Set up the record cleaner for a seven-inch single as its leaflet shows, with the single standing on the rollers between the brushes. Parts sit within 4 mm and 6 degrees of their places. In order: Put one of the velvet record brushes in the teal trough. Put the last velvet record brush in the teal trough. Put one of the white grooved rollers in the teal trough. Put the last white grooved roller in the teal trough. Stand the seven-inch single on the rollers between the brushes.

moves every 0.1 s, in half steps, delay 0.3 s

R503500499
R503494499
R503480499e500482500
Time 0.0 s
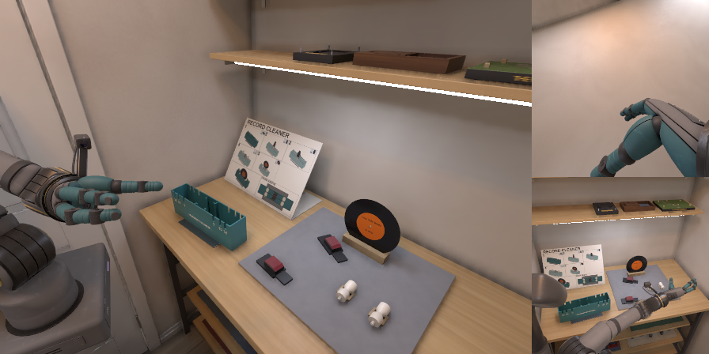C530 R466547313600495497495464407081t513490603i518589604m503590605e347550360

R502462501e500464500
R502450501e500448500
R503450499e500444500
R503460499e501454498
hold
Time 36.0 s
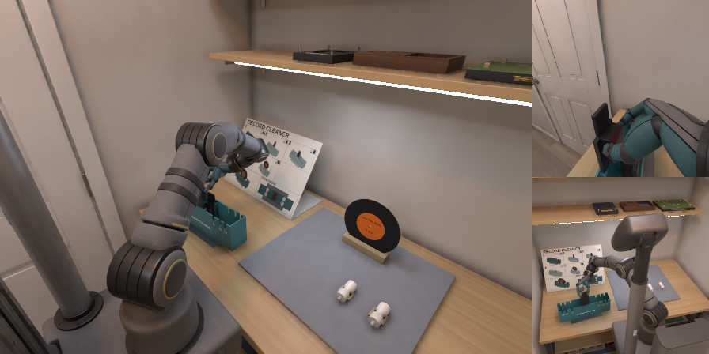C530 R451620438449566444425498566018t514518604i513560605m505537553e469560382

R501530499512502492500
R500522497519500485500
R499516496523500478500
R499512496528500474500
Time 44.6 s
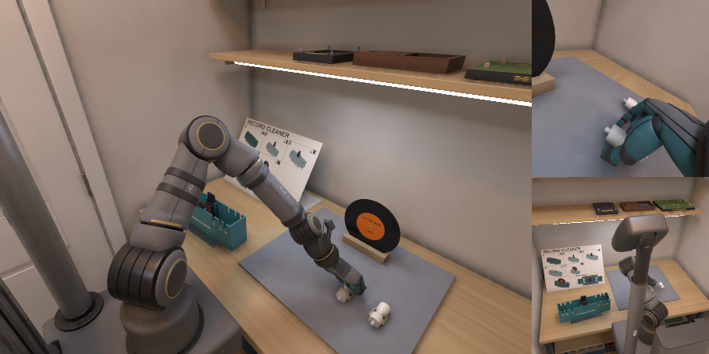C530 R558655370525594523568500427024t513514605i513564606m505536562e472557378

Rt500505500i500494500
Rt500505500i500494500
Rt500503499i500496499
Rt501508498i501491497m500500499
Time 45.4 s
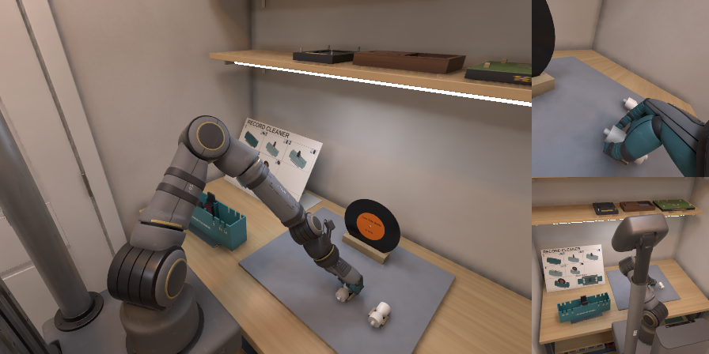C530 R558655370525594523568500427013t513520605i513555606m505536562e472557378

hold
Ri501486496m500500497
hold
hold
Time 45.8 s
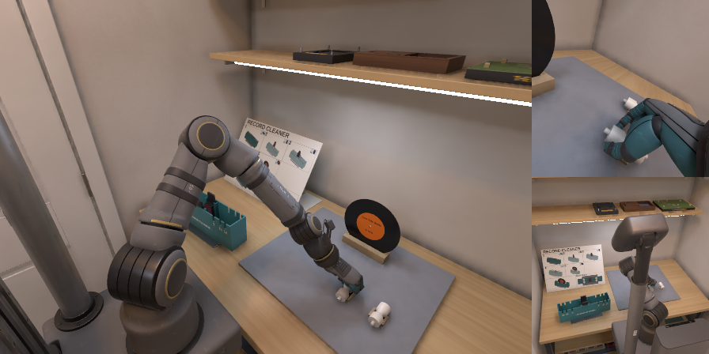C530 R558655370525594523568500427012t513521604i514555605m505536558e472557378

R500484500m500500498
R499468501
R484452509
R465444521m500501499
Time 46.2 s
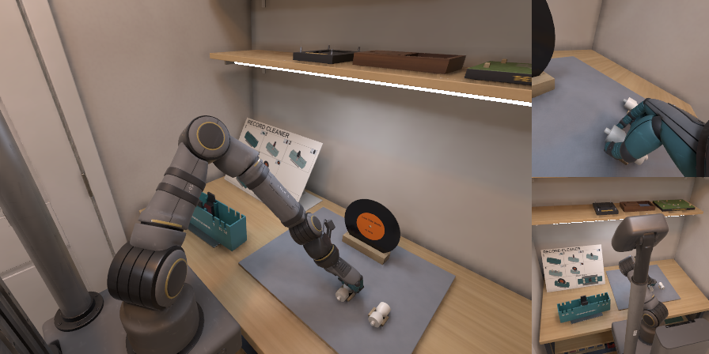C530 R558655370525594523568500427012t513521604i513555605m505536555e472557378

R439438540
R417438555500498500500e424448456
R403440566
R394444571499498501500
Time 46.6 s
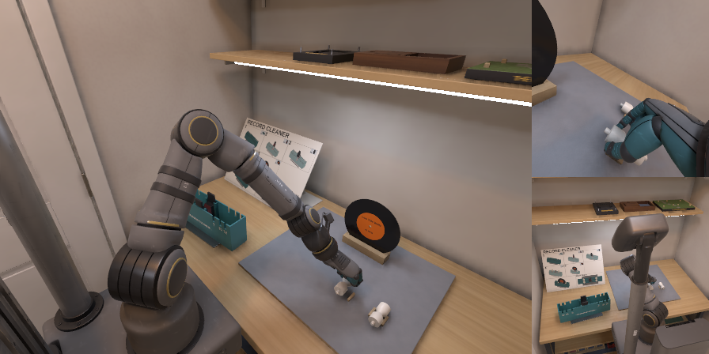C530 R556649371525594523568500427012t513521604i513555605m505537554e468552375

R388448574499498501500
R387452575
R384454575499498501500
R385456577499496501500
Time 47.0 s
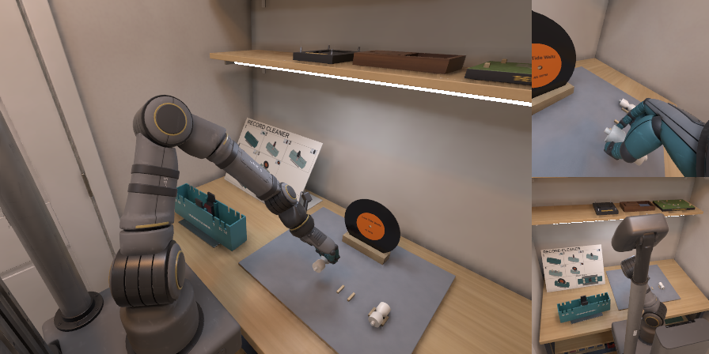C530 R541639381525594524569500428013t513521604i513555605m505537553e455543367

R384460578
R384464578499496501500
R383466579
R383470579
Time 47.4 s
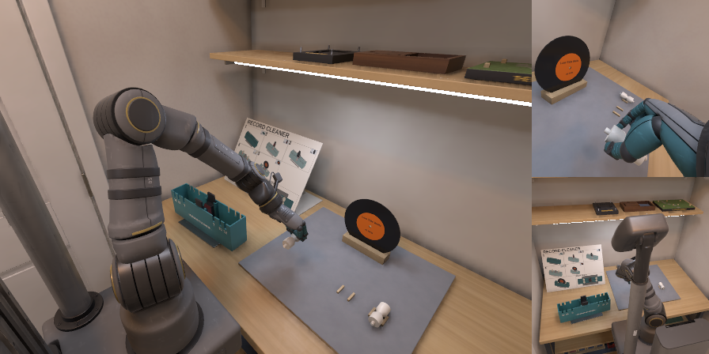C530 R522631394524594523570500429013t513521604i513555605m505537553e447539357

R381474581500498503500
R380480579
R380488579500496503500
R384498578
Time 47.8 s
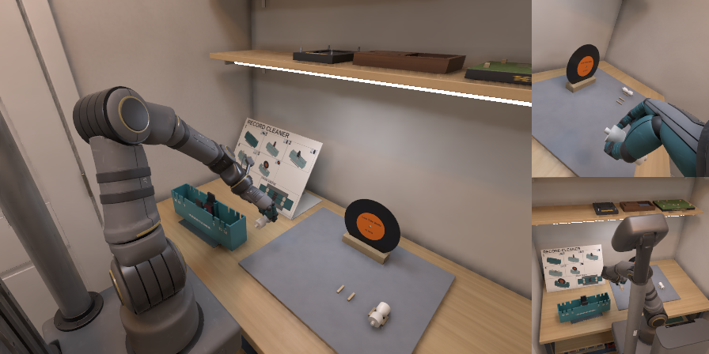C530 R503625407524594523571499430013t513521604i513555605m505537553e442538354

R396514570499496501500
R413528559
R441538539
R467540523
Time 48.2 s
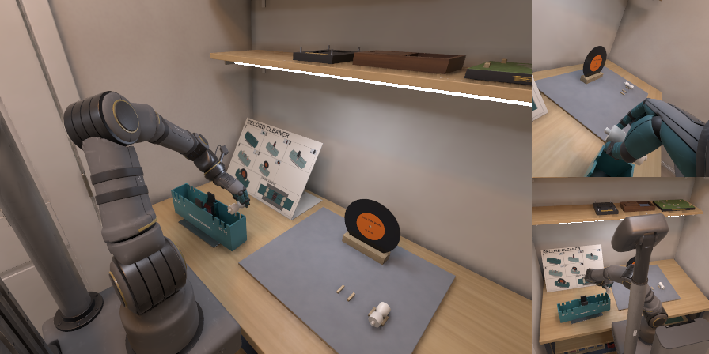C530 R483622420523594524572500431013t513521604i513555605m505537553e435541358

R487530509t500514497
hold
hold
hold
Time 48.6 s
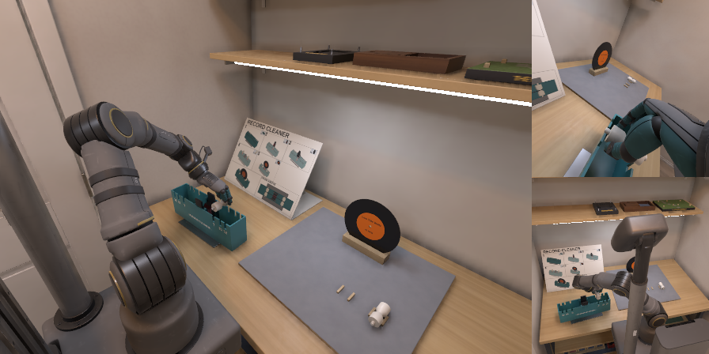C530 R471628428523595523573499432013t513521604i513555605m505537553e429547365

hold
R504496499498498504500
R506496500496496507500
R506502500
R504508499
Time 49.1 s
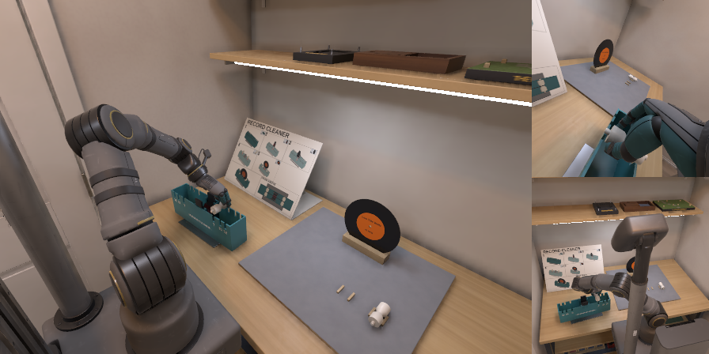C530 R470630429522595523573500432013t512521605i513555605m505537553e429548366

R501516499
R501522499
R501526499
R503526500
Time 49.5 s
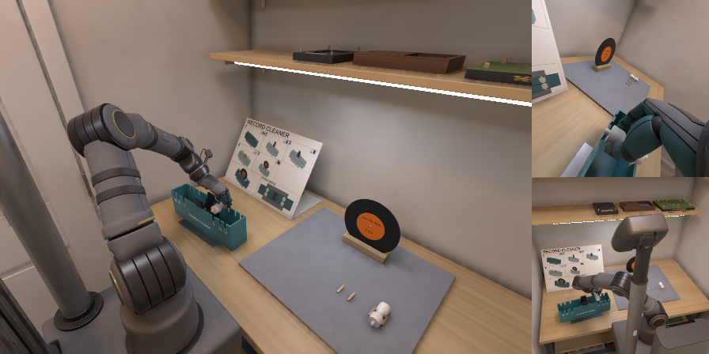C530 R470630429519596522574501433013t512521605i513555605m505537553e430548366

R503526500
R503526500
R501524499
R501520499
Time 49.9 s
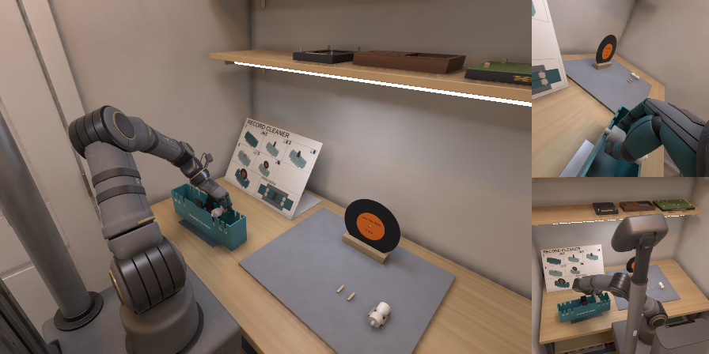C530 R470634429519596522574500433013t512521605i513555605m505537553e429550368

R501512499
hold
hold
hold
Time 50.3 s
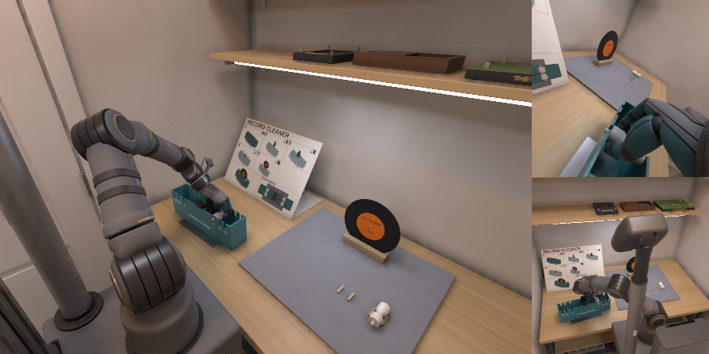C530 R470638429519596522574500433013t512521605i513555605m505537553e428551370

Rt501511497i502489497
Rt500504499i500496499
R503494500t500499500i500501500
R503490500t500499500i500501500
R501476499t500498500i500502500
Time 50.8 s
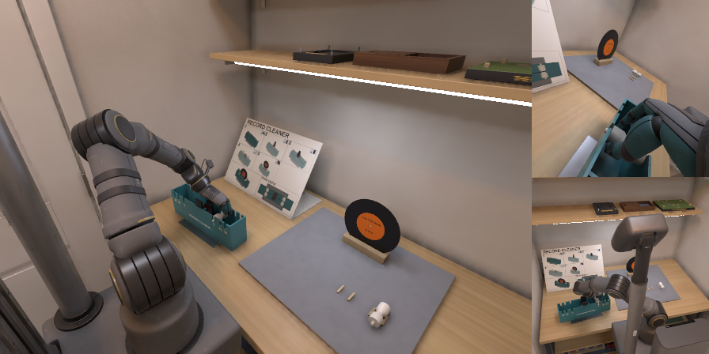C530 R470639429519596522574501433013t512521604i513555605m505537553e428552370

R503464497t500498500i500502500
R513448493t500495500i500506500m500500501
R530440488t500492500i500510500m500499505
R563448474t501494500m500499506
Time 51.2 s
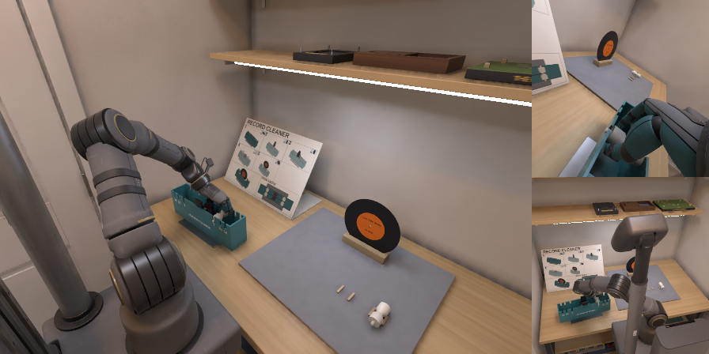C530 R470637429519596522574500433017t512518605i512557605m505537553e428551369

R595464458m500499506
R618484448501502499500m500500504
R625494441m500500503
R627500437501504499500
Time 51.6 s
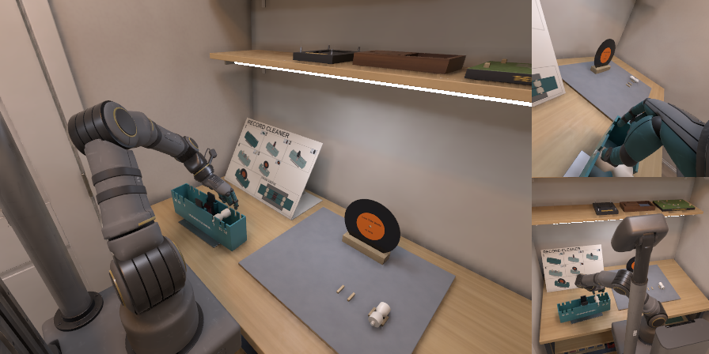C530 R476628426519596522574501433027t512512605i512567605m505536558e431546365

R625504435
R624506431501504499500
R623508429
R620510426
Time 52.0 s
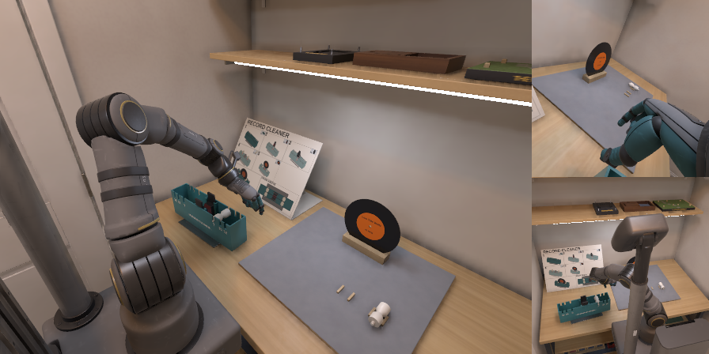C530 R497627417519596522573501432028t513511605i512568605m505536562e438542361

R617512424500502497500
R616514419502504496500
R613514416
R611516413
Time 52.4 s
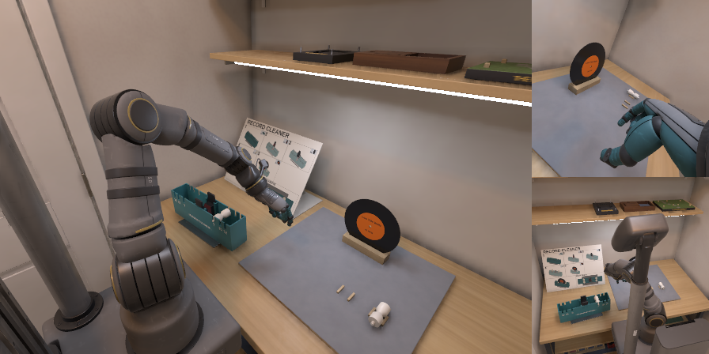C530 R517629405520595523573501431028t513511605i512568605m505536562e445540360

R609516412501502499500
R605518408501504499500
R604518406
R601520403503504497500
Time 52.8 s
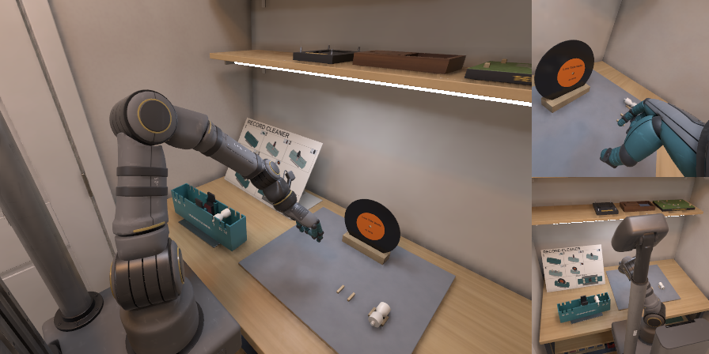C530 R536631391522595523571500430028t513511605i512568605m505536562e451541362

R600522402
R594526401
R591528401500502497500
R583530410
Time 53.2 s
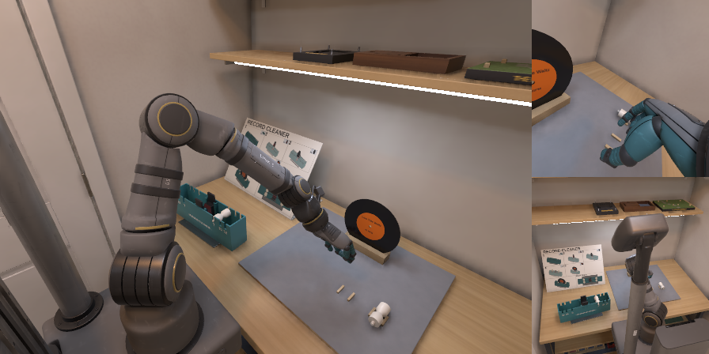C530 R553635375523595523570501428028t513511605i512568605m505536562e460543365

R572532422500502497500
R554532441501502499500
R538530459
R521522478
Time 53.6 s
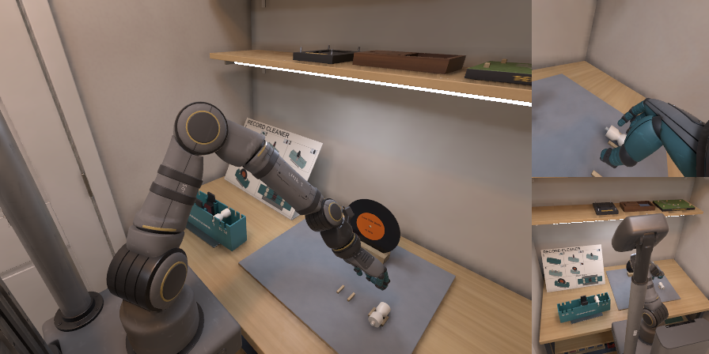C530 R567639359524594523569500428028t513511605i512568605m505536562e473546365

hold
hold
hold
hold
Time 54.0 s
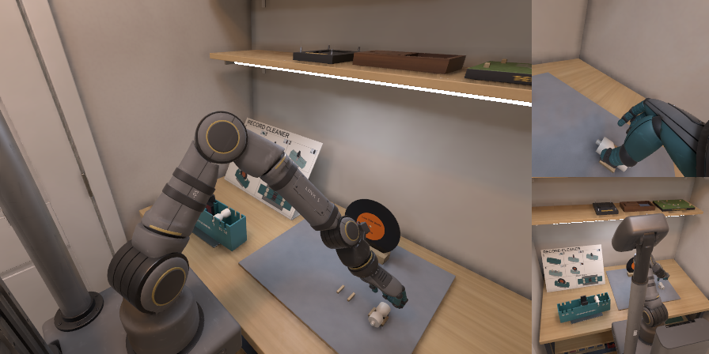C530 R574644353524594524569501427028t513511605i512568605m505536562e482550364

R501518501
R501536501499502499500
R501550501
R503548503
R503540503
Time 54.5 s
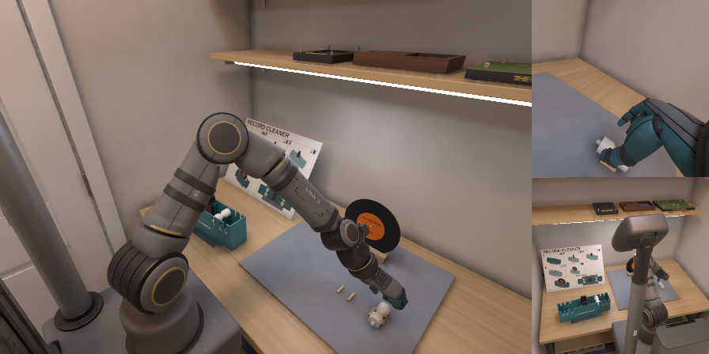C530 R574646353524594524569500427028t513511605i512568605m505536562e483551365

R501532501
hold
R500510500
hold
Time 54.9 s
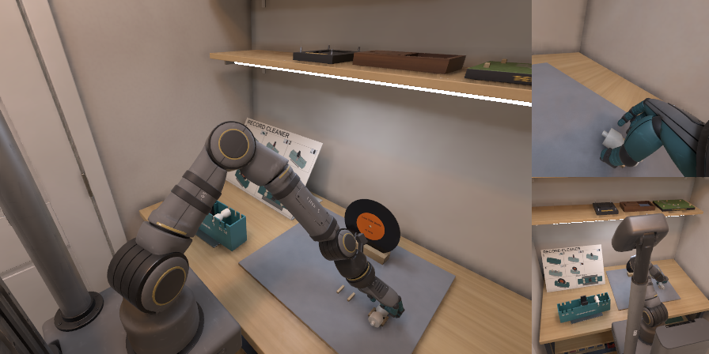C530 R574653353525594523568500427028t513511605i512568605m505536562e485557370

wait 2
Rt500505500i500495500
hold
Rt500505500i500495500
Rt500505500i500494500
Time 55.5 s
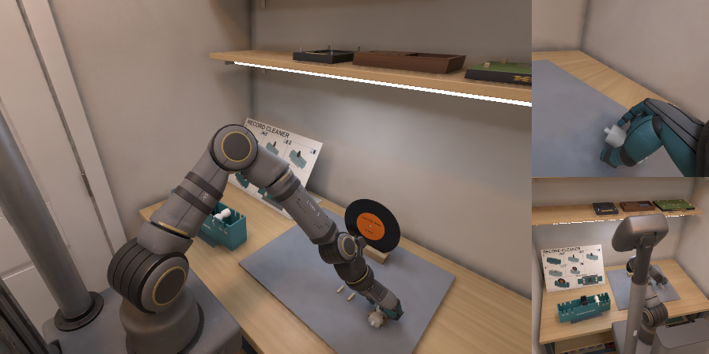C530 R574655353525594523568500427028t513511605i512568605m505536562e486559371

Rt500504500i500494500
Rt500504500i500494500
Rt500504500i500494500
Rt500505500i501494500
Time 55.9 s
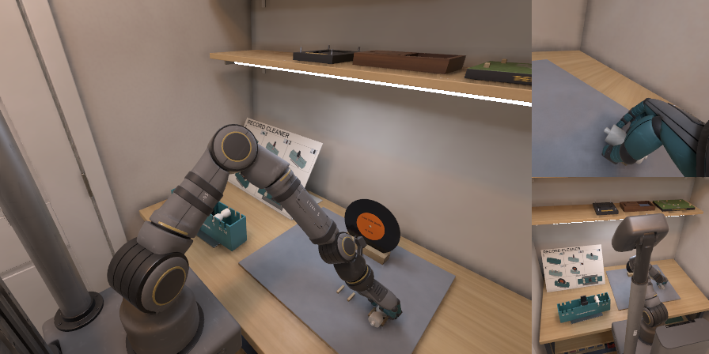C530 R574655353525594523568500427020t513517605i512562606m505536562e486559371

Rt500503499i501496499
Rt500507498i501492497m500500499
Rt501513497i502487496m500500497
Rt501514496i502487496
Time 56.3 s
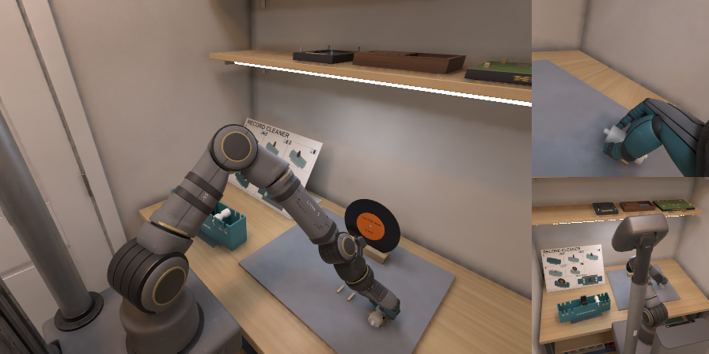C530 R574655353525594523568500427014t513520605i512556606m505536562e486559371

Rt501515496i502487496m500500497
Rm500500497
hold
Rm500500497
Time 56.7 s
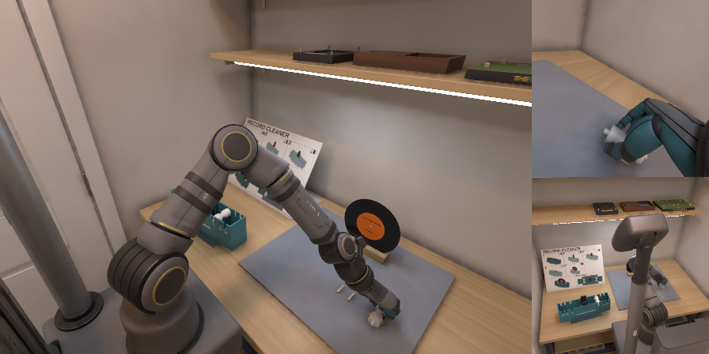C530 R574655353525594523568500427012t513521604i513555605m505536560e486559371

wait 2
R501484499t502514497m500501498
R500468500
R494448505
R483434514
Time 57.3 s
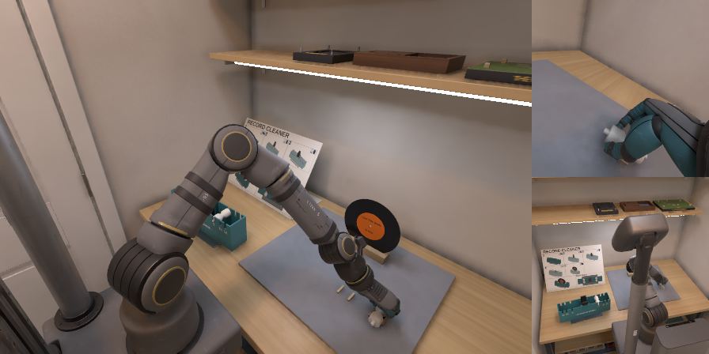C530 R574655353525594523568500427012t513521604i513555605m505536555e486559371

R462424530
R439420546e419440474
R420424561e405442477
R407430570499498501500e398448472
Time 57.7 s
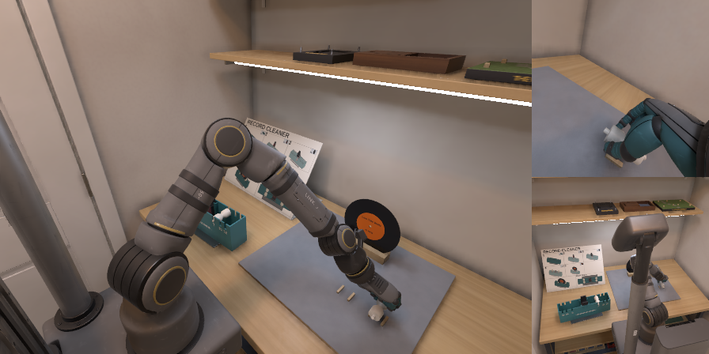C530 R573648354525594523568499427013t513521605i513555605m505537553e483554369

R401440576
R395448578
R394456580
R392460581501498501500
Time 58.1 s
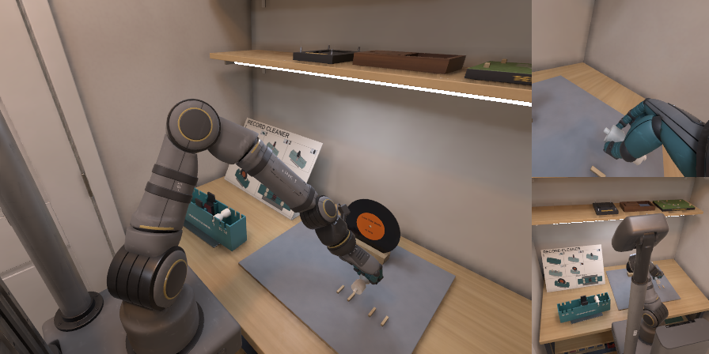C530 R561635363526594523568499427013t513521605i513555605m505537553e468544365

R391464582
R391466582
R389470584499498501500e473486454
R391472585
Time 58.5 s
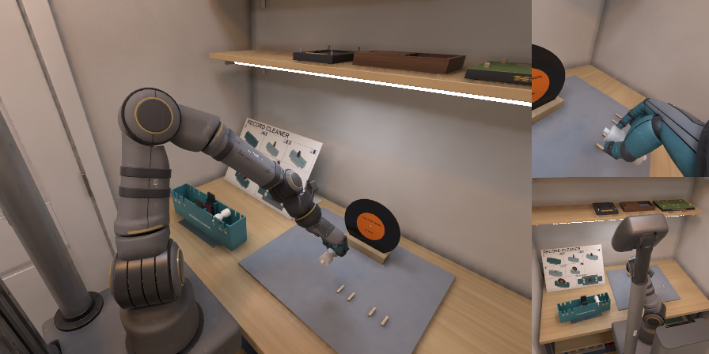C530 R544627376525594523569499428013t513521605i513555605m505537553e453539358

R391474585
R389476584
R388476585
R388480585499498501500
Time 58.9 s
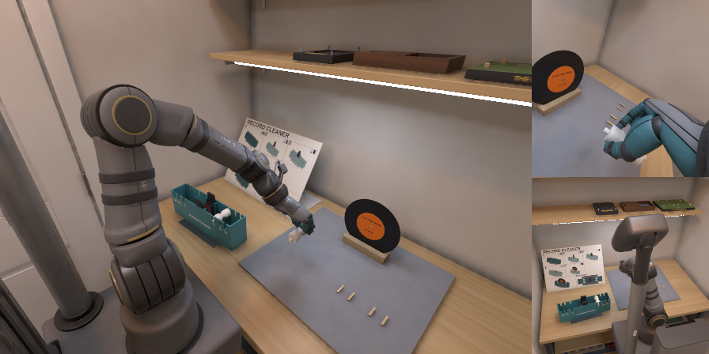C530 R526622390525594523570499429013t514521605i513555605m505537553e447536350

R387482586
R388486585
R387488586501498501500
R388492585
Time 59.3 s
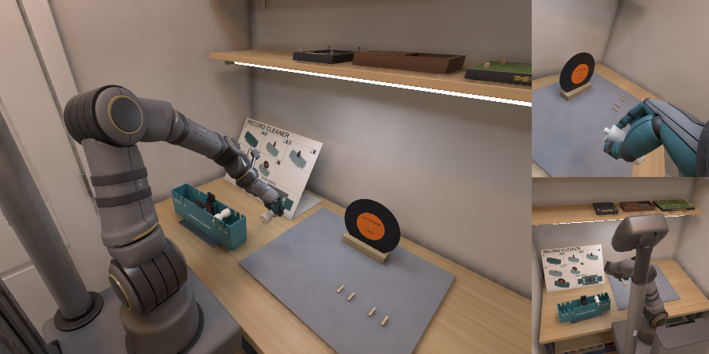C530 R507618404525594523570499429013t514521605i513555605m505537553e442537351

R389494587501496501500
R389496587
R391500585
R389504584500498503500
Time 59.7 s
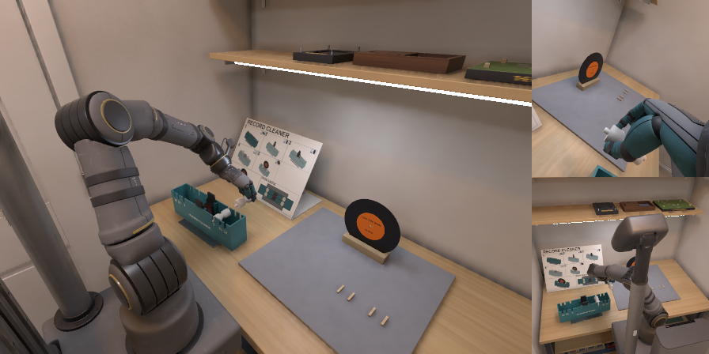C530 R488616418524594523571499429013t514521605i513555605m505537553e434541356

R389508584
R391512582
R394520582500498500500
R397530580
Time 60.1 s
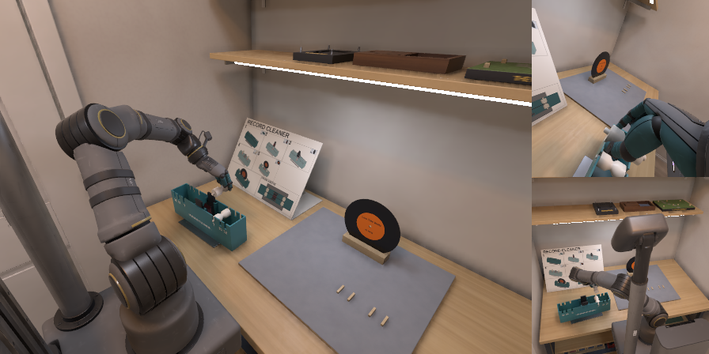C530 R469616433524594523572499430013t514521605i513555605m505537553e426549365

R410542570501498501500
R427550557501498501500
R453550538
R474544522
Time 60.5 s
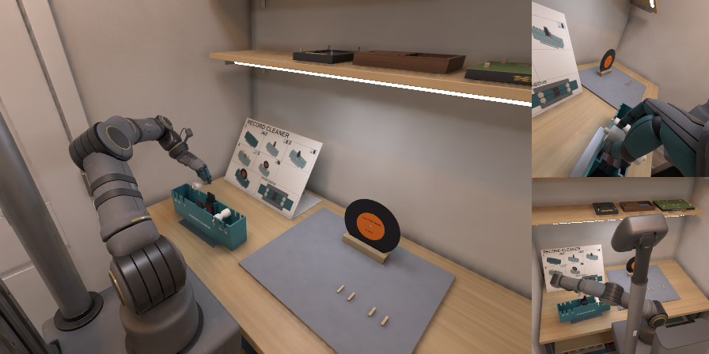C530 R451619447524594523572499431013t514521605i513555605m505537553e421561375

R490530510
hold
hold
hold
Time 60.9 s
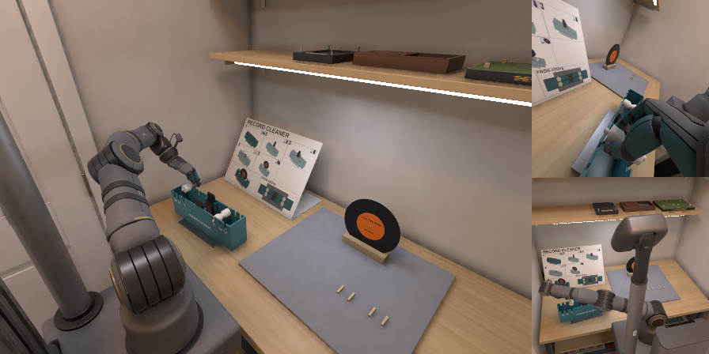C530 R440627455523595523573499431013t514521605i513555605m505537553e421574383

hold
hold
hold
R504498499
R504496499
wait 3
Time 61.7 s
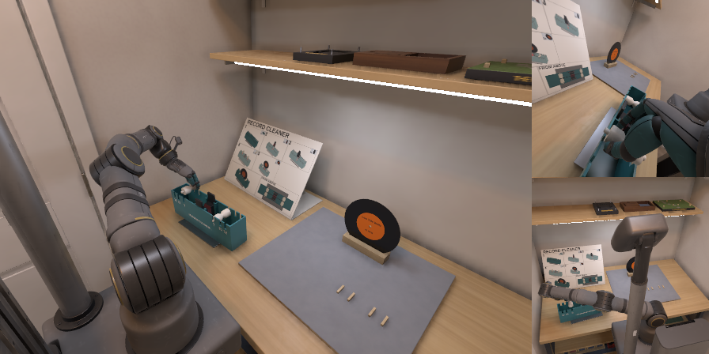C530 R440629455523594524573500431013t514521605i513555605m505537553e421575383

R501500499497498503500
R501502499496496504500
R503502497494494505500
R503504497494494505500
R503506497
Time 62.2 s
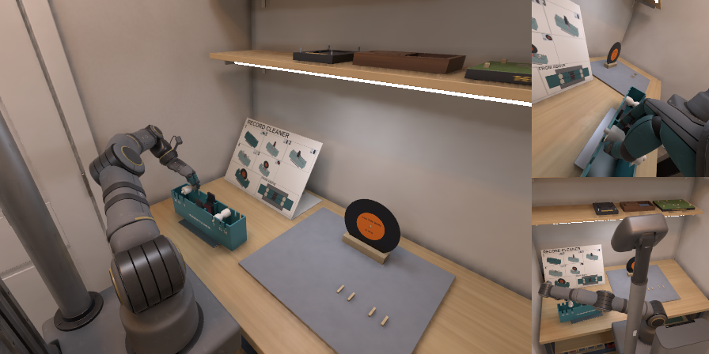C530 R440629455523595523573499432013t514521605i513555605m505537553e421574383

R501512499497498503500
R501516499
R501522499
R503524497
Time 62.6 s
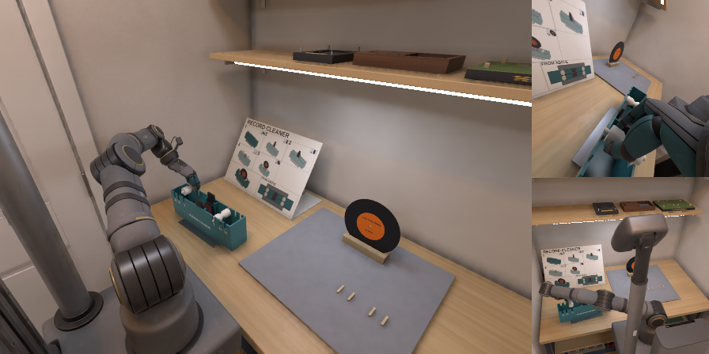C530 R440629455519596521575499434013t514521605i513555605m505537553e421574383

R503526497
R501526499
R501526499
R503524500
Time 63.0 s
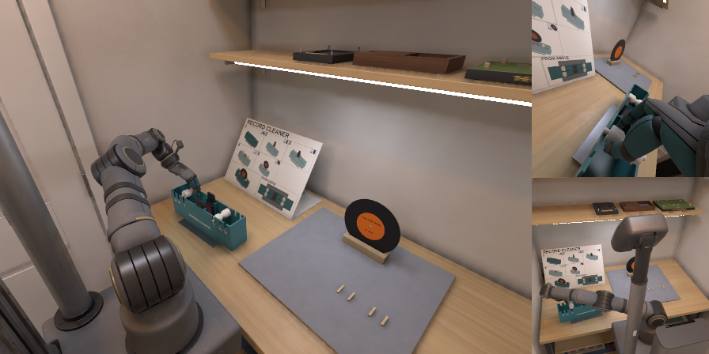C530 R440633455519596520575499434013t514521605i513555605m505537553e421575384

R503520500
R503512500
R501506499
hold
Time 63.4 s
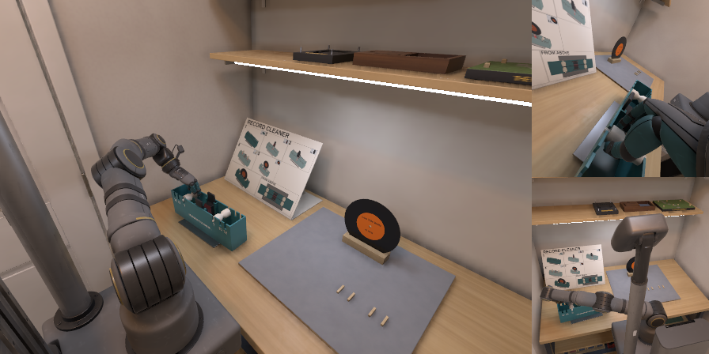C530 R440637455519596520575499434013t514521605i513555605m505537553e421577384

hold
hold
Rt501511497i501490497
R501496499t500504499i500497499
